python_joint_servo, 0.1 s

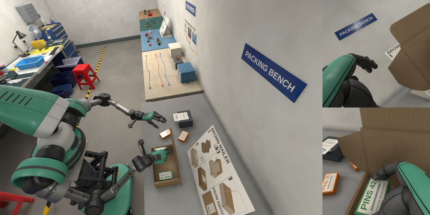R joints 38 13 -15 101 38 -75 38, 593 -54 127, 0 63 -78, 100 0 0, 75, tips 15 3 125, 24 89 126, 6 97 126, -10 43 55, -22 42 51. L joints 49 56 -56 111 -30 -21 92, 620 118 176, 74 -35 -57, -52 25 -82, 93, tips 15 7 124, 23 -101 125, 6 -101 125, -10 -40 66, -21 -39 60. Torso joints 223. Base. Camera 636 -536 961, 1 72 -69, 99 -12 -11
right.servo_j([0.662, 0.227, -0.267, 1.758, 0.658, -1.313, 0.656])
right.gripper.move(0.075)
right.move_thumb(0.015, 0.003, 0.125)
right.move_index(0.024, 0.089, 0.126)
right.move_middle(0.006, 0.097, 0.126)
right.move_ring(-0.010, 0.043, 0.055)
right.move_little(-0.022, 0.042, 0.051)
left.servo_j([0.860, 0.975, -0.971, 1.943, -0.522, -0.373, 1.611])
left.gripper.move(0.093)
left.move_thumb(0.015, 0.007, 0.124)
left.move_index(0.023, -0.101, 0.125)
left.move_middle(0.006, -0.101, 0.125)
left.move_ring(-0.010, -0.040, 0.066)
left.move_little(-0.021, -0.039, 0.060)
torso.move(0.223)
base.move(0.000, 0.000, 0.000)

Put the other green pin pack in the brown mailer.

right.servo_j([0.647, 0.228, -0.268, 1.745, 0.662, -1.290, 0.638])
right.gripper.move(0.060)
right.move_thumb(0.016, 0.021, 0.125)
right.move_index(0.023, 0.086, 0.126)
right.move_middle(0.007, 0.082, 0.125)
right.move_ring(-0.010, 0.044, 0.055)
right.move_little(-0.021, 0.041, 0.051)
left.servo_j([0.859, 0.975, -0.971, 1.944, -0.521, -0.376, 1.610])
left.move_index(0.024, -0.102, 0.125)
left.move_ring(-0.010, -0.040, 0.065)
left.move_little(-0.021, -0.039, 0.059)
